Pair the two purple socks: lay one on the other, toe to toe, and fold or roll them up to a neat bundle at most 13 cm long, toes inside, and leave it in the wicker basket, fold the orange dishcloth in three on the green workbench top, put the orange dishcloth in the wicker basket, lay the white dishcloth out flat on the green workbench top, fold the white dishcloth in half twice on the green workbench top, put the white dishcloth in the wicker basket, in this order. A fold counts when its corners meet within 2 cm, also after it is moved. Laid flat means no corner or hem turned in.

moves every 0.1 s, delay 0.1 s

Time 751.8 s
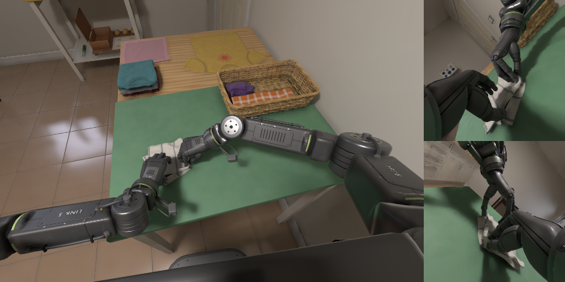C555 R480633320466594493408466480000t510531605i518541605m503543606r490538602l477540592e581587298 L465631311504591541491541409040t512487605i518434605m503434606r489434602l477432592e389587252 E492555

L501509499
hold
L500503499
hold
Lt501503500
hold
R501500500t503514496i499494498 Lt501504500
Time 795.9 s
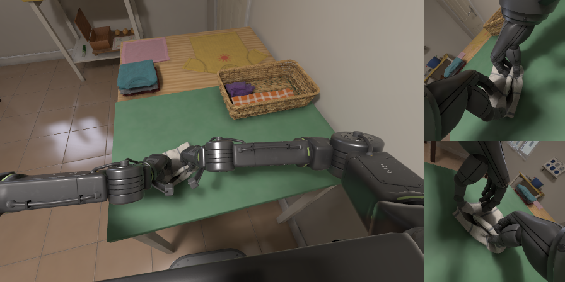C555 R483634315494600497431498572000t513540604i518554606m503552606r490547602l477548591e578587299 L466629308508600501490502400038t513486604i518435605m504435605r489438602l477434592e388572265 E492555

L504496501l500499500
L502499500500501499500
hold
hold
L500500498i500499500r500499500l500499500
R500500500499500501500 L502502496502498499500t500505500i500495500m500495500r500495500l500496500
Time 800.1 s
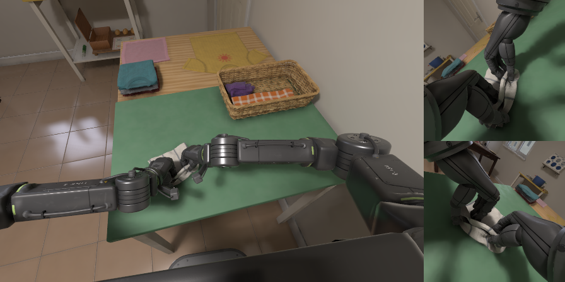C555 R483635316486598489431498572000t513540604i518554606m503552606r490547602l477548591e581587298 L470635310515598509494510401024t513496605i518461605m504458606r489462602l476456592e390578264 E492555

Lt501473496i498510496m501507497
Lt501476495i498510495m501509497
Lt501482496
Li498508496
Lt501484495
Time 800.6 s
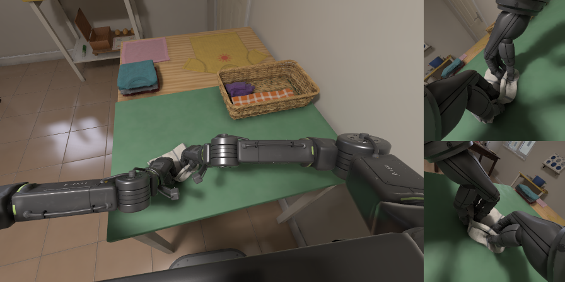C555 R483635315486598489431498572000t513540604i518554605m503552606r490547602l477548591e581587298 L470635310515598509494510401002t513478604i518464603m506464604r489462602l477460592e390578264 E492555

R501496500 L500498499t501485496i499508496m498503498
R500487503 L499488502t501488497i500507497m498503499
R499477505 L498477505t501489497i500506497
R498469507 L498468508t501490498
R498469506 L499467507t500491498m501502499
R499478504 L500477504i501506498
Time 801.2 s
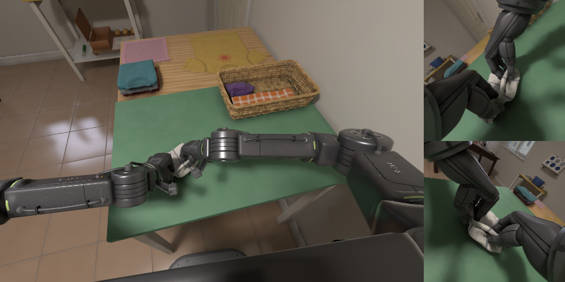C555 R483629317486598489431498572000t513540604i518554605m503552606r490547602l477548591e581584299 L469629311515598509494510401001t513477604i516462604m503464605r489462602l477460592e389575264 E492555

L500488502
R500496500 L500496500t501492498
hold
Li499505498
R500499499
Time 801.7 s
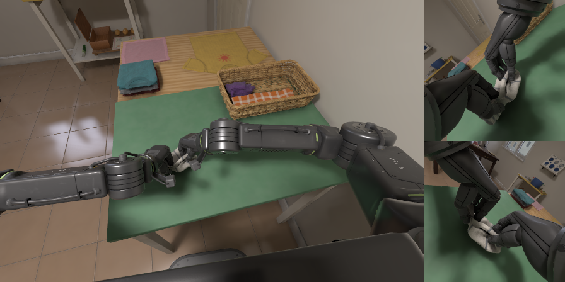C555 R483623318486598489431498572000t513540604i518554605m503552606r490547602l477548591e581582301 L469624312515598509494510401001t513477604i518463604m504463605r489462602l477460592e388573265 E492555

R498491504 L499491504t500492498
R496480510 L496480510e497485505
R494465518 L493465518e496476507
R492455523 L491455522e495471507
R491447522 L491447521e495468506
R491443517 L492443517e495467505
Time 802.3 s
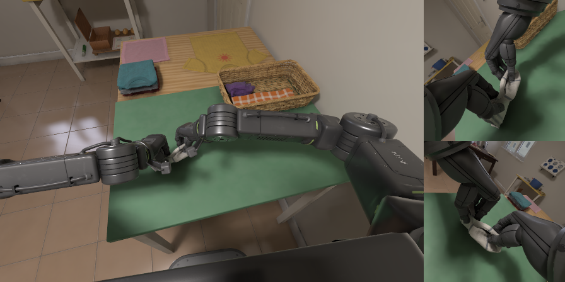C555 R481614323486598489431498572000t513540604i518554605m503552606r490547602l477548591e579577304 L467614317515598509494510401002t513477604i518463604m504463605r489462602l477460592e387566267 E492555

R493444512 L493444512
R494447507e492467513 L494447507
R495454504e493462512 L495454504e497472501
R496459502e494463510 L496460502e499470500
R498471501 L498471501e498477500
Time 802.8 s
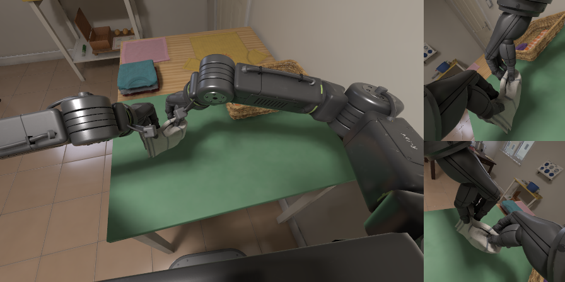C555 R477592329486598489431498572000t513540604i518554605m503552606r490547602l477548591e574563311 L464592323515598509494510401001t513477604i518463604m504463605r489462602l477460592e385553268 E492555

R499484500 Le499487500
R500494500
hold
hold
hold
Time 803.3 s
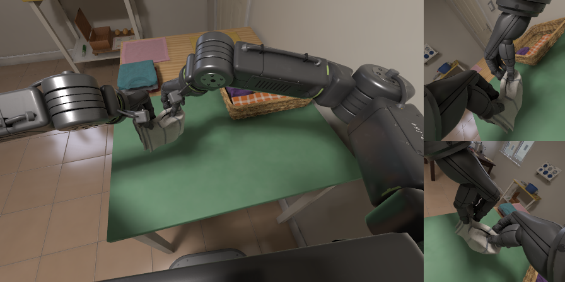C555 R476585329486598489431498572000t513540604i518554605m503552606r490547602l477548591e573557312 L463585324515598509494510401001t513477604i518463604m504463605r489462602l477460592e385547268 E492555

hold
hold
hold
hold
hold
